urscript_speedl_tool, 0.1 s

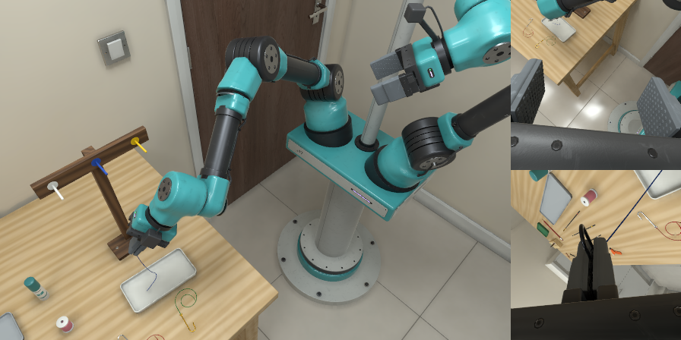R -269 768 435, -62 75 -23, 77 64 -1, 2. L 240 423 595, -82 56 11, 23 15 96, 94. Camera 988, 1 75 66, 100 -1 0

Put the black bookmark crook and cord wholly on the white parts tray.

speedl(in_tool([0.047, 0.095, 0.089, -0.08, -0.04, 0.61]), a=5) # right
rq_move(255) # right
speedl(in_tool([0.000, 0.000, 0.000, 0.00, 0.00, 0.00]), a=5) # left
rq_move(0) # left
